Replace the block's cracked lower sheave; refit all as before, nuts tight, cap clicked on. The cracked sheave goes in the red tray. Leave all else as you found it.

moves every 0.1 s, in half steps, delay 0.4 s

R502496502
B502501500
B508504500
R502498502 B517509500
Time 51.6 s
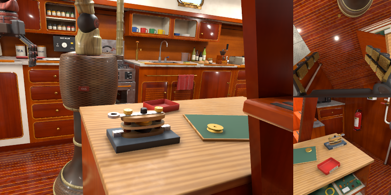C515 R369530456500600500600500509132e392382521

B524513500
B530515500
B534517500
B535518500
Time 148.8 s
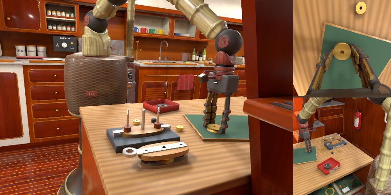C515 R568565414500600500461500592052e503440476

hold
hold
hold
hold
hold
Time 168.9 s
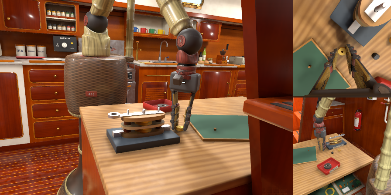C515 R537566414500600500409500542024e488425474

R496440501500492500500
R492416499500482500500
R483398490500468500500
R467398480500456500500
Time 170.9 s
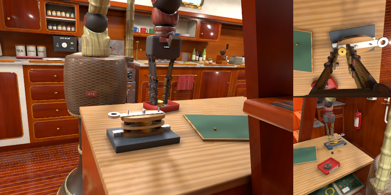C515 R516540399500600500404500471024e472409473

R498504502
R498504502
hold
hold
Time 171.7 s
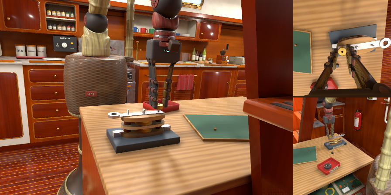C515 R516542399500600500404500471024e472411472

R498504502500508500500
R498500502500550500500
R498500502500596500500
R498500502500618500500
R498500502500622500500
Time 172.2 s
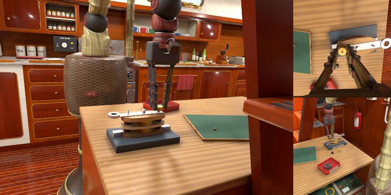C515 R516544399500600500404500471024e472411472

R496500503500622500500
R496500503500622500500
R498500502500624500500
R498500502498624500500
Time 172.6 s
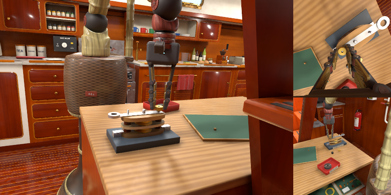C515 R516544399500600500404500527024e473412472

R498500502498624498500
R498500502498624498500
R498500502500624498500
R498498502500622500500
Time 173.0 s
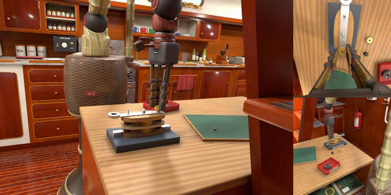C515 R516544398500600500461500592024e473412472

R498498502498622500500
R498498502498622498500
R498498502498624498500
R498498502500624498500
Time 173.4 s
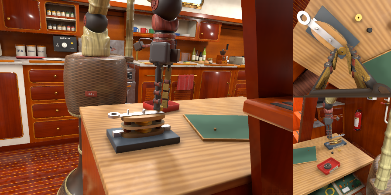C515 R516544398500600500548500588024e473412472

R498498502500622498500
R498498502500622500500
R498498502500622498500
R498498502498622498500
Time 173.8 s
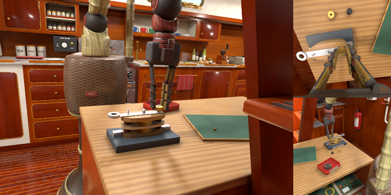C515 R516544399500600500599500517024e473412472

R498498502498622500500
R498498502498622500500
R498498502498622498500
R498498502498622498500
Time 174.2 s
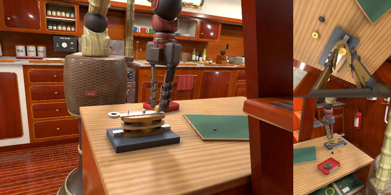C515 R516544399500600500575500434024e473412472

R498498502498622498500
R498498502498614500510
R498498502498572500500
hold
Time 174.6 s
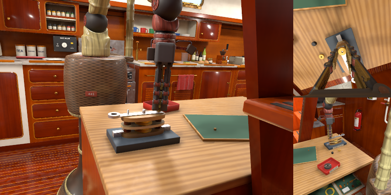C515 R516544399500600500495500400024e473412472

hold
hold
R498496502500500500500
R496494503500492500500
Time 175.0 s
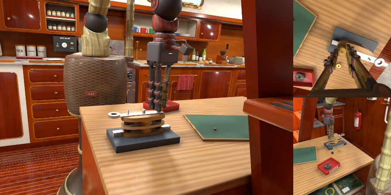C515 R516544399500600500428500431024e473412472

R496494503500450500500
R496496503500406500500
R498496502500384500500
R498496500500378500500
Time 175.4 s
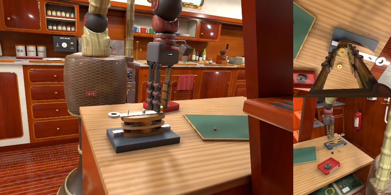C515 R516544399500600500427500432034e473412472

R498496500500378500500
R496496503500378500500
R496496503500378500500
R498496502500378500500
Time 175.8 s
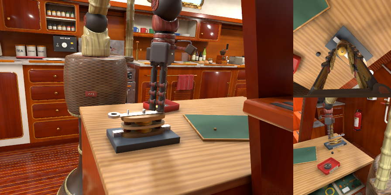C515 R516544399500600500475500403034e473412472

R498496502500378500500
R498496502500378500500
R496496503500378500500
R496496503500378502500
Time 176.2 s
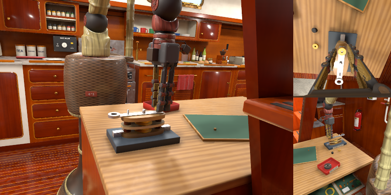C515 R516544398500600500561500420034e472412472

R498496502500380502500
R498496502500380500500
R498496502500378500500
R496496503500378500500
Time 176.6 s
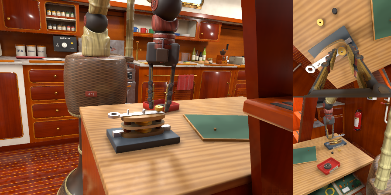C515 R516544398500600500600500498034e472412472

R498496502500378500500
R498496502500378500500
R498496502500378500500
R498496502500378500500
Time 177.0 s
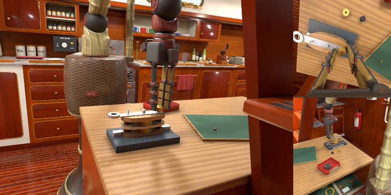C515 R516544399500600500564500577034e472412472

R498496502500378500500
R498496502500378500500
R498496502498380500500
R496496503498380500483
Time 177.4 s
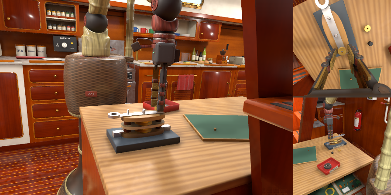C515 R516544399500600500480500598034e472412472

R496496503500378500500
R498496502500386500500
R498496500500428500500
R498496502500472500500
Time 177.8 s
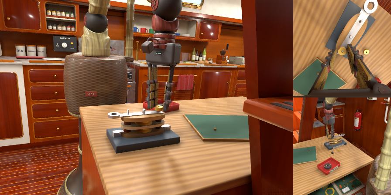C515 R516544399500600500411500546034e473412472

hold
hold
hold
R498496502500502500490
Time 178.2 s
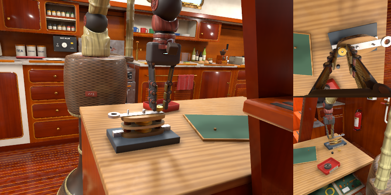C515 R516544399500600500404500473025e472412472

hold
hold
R498496502500550500500
R498496502500598500500
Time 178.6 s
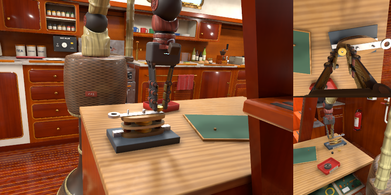C515 R516544399500600500404500470024e472412472

R498496502500620500500
R498496502500622500500
R498496502500622500500
R498496502500622500500
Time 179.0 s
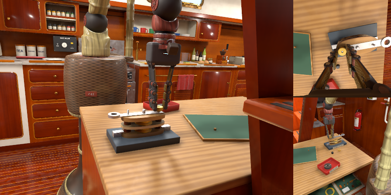C515 R516544399500600500401500484024e473412472

R498496502500622500500
R498496502498622500500
R498496502498622500500
R498496502500622498500
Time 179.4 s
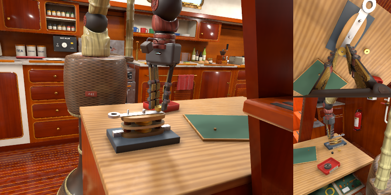C515 R516544398500600500425500567024e473412472

R498496502498622498500
R498496502498622498500
R498496502500622498500
R498496502500622498500
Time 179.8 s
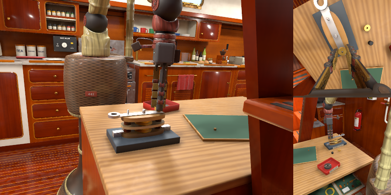C515 R516544398499600500506500600024e473412472

R498496502500622498500
R498496502498622498500
R498496502498622498500
R498496502500622498500
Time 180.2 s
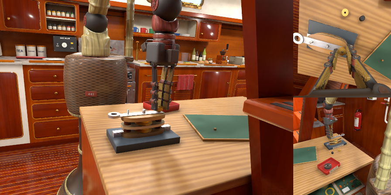C515 R516544399500600500582500558024e473412472

R498496502500620498500
R498496502500620498500
R498496502498622498500
R498496502498622498500
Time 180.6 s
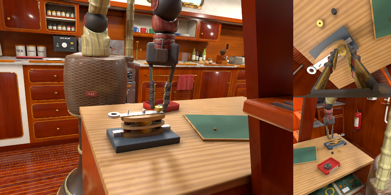C515 R516544399500600500596500472024e473412472

R498496500498622498500
R498496500498622498500
R498496502498622500500
R498496502498614500510
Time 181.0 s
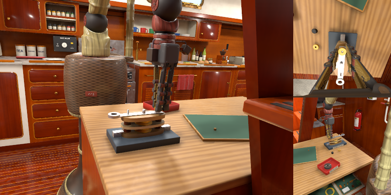C515 R516544399500600500539500408024e473412472

R498496502498572500500
R498496502498528500500
hold
hold
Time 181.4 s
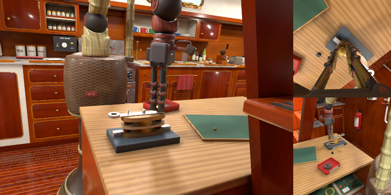C515 R516544399500600500452500412024e473412472

hold
R496496503500490500500
R496496503500450500500
R496496503500406500500
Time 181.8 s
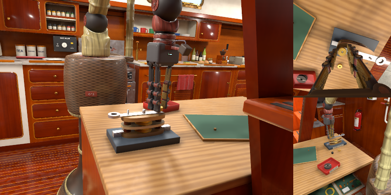C515 R516544399500600500426500432034e473412472

R498496502500382500500
R498496502500378500500
R498496500500378500500
R496496503500378500500
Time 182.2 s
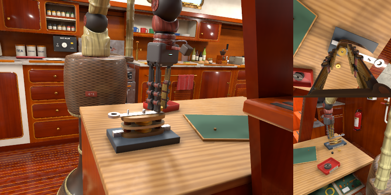C515 R516544399500600500437500422034e473412472

R496496503500378502500
R498496502500378502500
R498496502500378500500
R498496502502378500500
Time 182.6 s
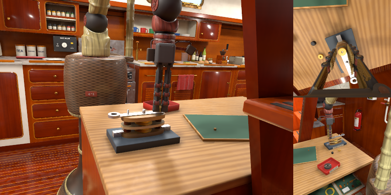C515 R516544399500600499520499402034e472412472

R496496503500380500500
R498496500500380500500
R498496502500378500500
R498496502500378502500
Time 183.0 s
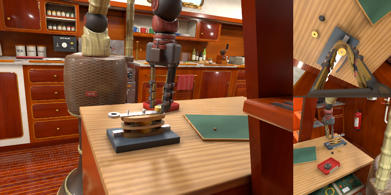C515 R516544399500600500589500455034e473412472

R498496502500378500500
R498496502500378500500
R496496501500378500500
R496496503500378500500
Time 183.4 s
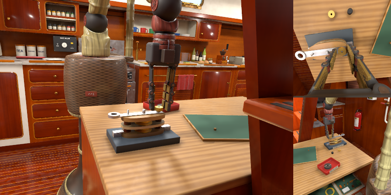C515 R516544399500600500591500541034e472412472

R498496502500378500500
R498496502500378500500
R498496502500380500500
R498496502500380500500
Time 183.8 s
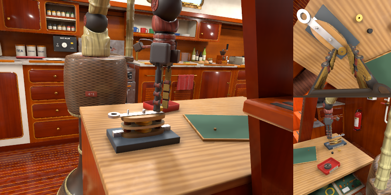C515 R516544399500600500524500597034e472412472

R498496502500378500500
R498496502500378500483
R496496503500378500500
R496496503500386500500
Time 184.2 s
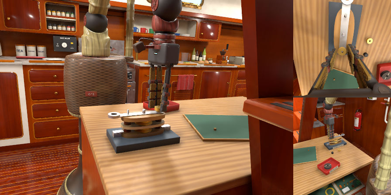C515 R516544399500600500440500580034e473413472

R498496502500428500500
Re507500489
R498496502500496498500
hold
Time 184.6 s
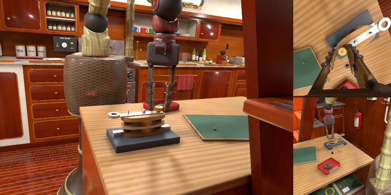C515 R516544399500600500400500503034e473413472

hold
hold
R498496502500550500490
R498496502500600500500
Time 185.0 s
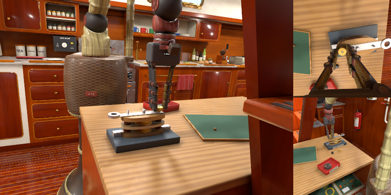C515 R516544399500600500404500471024e473412472

R498496502500620500500
R498496502500620500500
R498496502500622500500
R498496502500622500500
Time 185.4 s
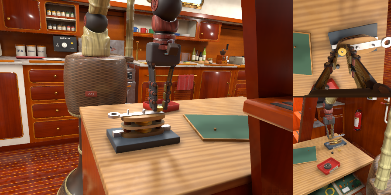C515 R516544399500600500401500484024e473412472

R498496502498622500500
R498496502498622500500
R498496502500622498500
R498496502500622498500
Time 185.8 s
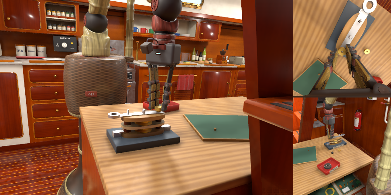C515 R516544398500600500425500566024e473412472

R498496502498622498500
R498496502498622498500
R498496502500622498500
R498496502500622500500
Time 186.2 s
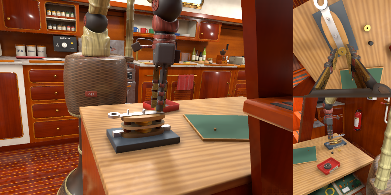C515 R516544398500600500505500600024e473412472

R498496502500622500500
R500496502498622498500
R500496502498622498500
R498496502500622498500
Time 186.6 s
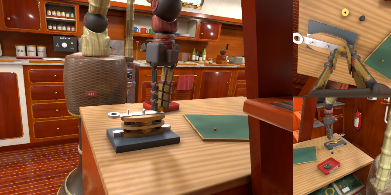C515 R516544399500600500581500558024e473412472

R498496502500622498500
R498496502500622498500
R498496502498622498500
R498496502498622498500
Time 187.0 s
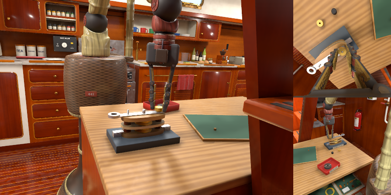C515 R516544399500600500596500473024e473412472

R498496500498622498500
R498496500498622498500
R498496500498622500500
R498496502498614500510
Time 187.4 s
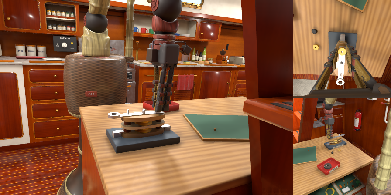C515 R516544399500600500539500408024e473412472

R498496502498572500500
hold
R498496502498504500500
hold
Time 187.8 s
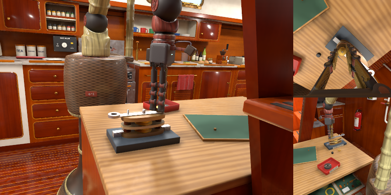C515 R516544399500600500452500412024e473412472

R496496503
R496496503500490500500
R496496503500450500500
R498496502500406500500
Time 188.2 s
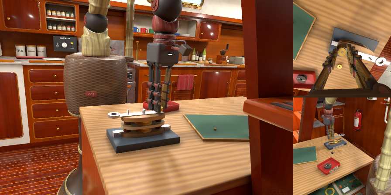C515 R516544398500600500427500432033e473412472

R498496502500384500500
R498496502500378500500
R496496503500378502500
R496496503500378502500
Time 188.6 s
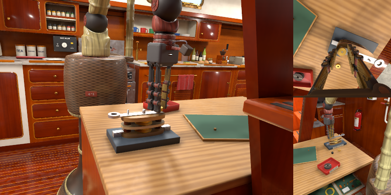C515 R516544399500600500438500422034e473412472

R498496502502378500500
R498496502502378500500
R496496503500378500500
R496496503500378500500
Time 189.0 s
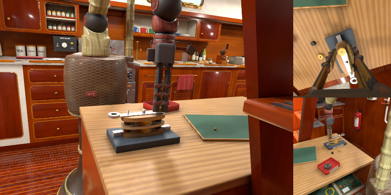C515 R516544399500600499520499402034e473412472

R498496502500378500500
R498496502500378500500
R498498502500378500500
R498496502500380500500
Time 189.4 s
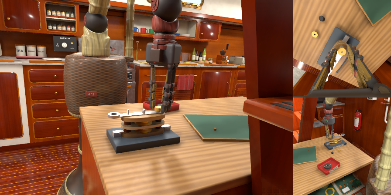C515 R516544399500600500589500455034e473412472

R498496502500380500500
R496496501500378500500
R496496503500378500500
R498496502500378500500
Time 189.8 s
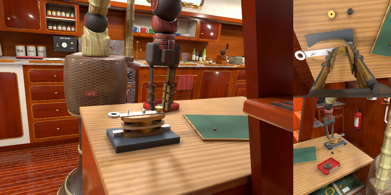C515 R516544399500600500591500542034e473412472

R498496502500378500500
R498496502498378500500
R498496502498378500500
R498496502500378500500
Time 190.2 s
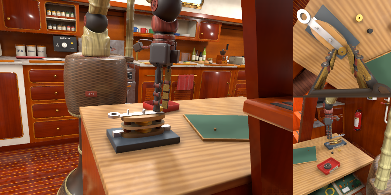C515 R516544399500600500525500597034e472412472

R496496503500378502500
R496496503500378500483
R498496502500378500500
R498496502500388500500
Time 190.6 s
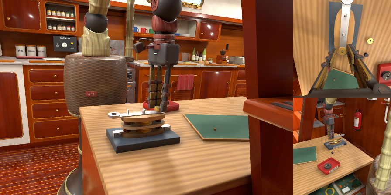C515 R516544399500600500440500580034e473412472

R498496502500428500500
hold
hold
hold
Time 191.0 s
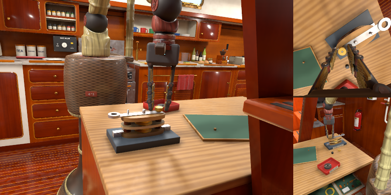C515 R516544399500600500400500502034e473412472

hold
R498496502500500500490
hold
hold
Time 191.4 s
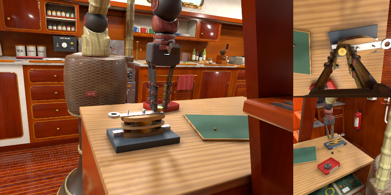C515 R516544399500600500404500471024e473412472

R498496502500550500500
R498496502500600500500
R496496503500620500500
R496496503500620500500
R496496503498622500500
